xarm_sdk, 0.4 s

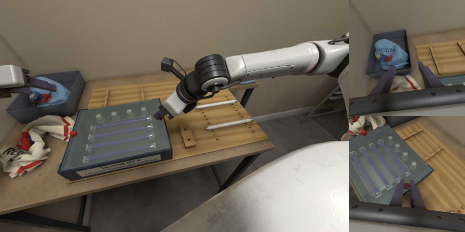R 473 -153 913, 52 30 -80, 50 -87 0, 17. L 713 191 983, 68 -19 -71, -26 -97 0, 70. Base. Head -28 47. Camera 140 -37 1273, 60 -32 -73, -47 -88 0
right.set_servo_cartesian([472.7, -153.4, 912.8, 180.0, -36.8, 30.0])
right.set_gripper_position(113)
left.set_servo_cartesian([712.6, 191.3, 983.3, 179.7, -45.1, -14.8])
left.set_gripper_position(465)
base.move(0.0, 0.0, 0.0)
head.move(-27.9, 46.9)

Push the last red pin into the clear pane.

right.set_servo_cartesian([471.9, -154.0, 903.4, 180.0, -36.6, 30.0])
right.set_gripper_position(1)
left.set_servo_cartesian([712.5, 191.3, 983.1, 179.7, -45.1, -14.8])
head.move(-27.8, 46.9)
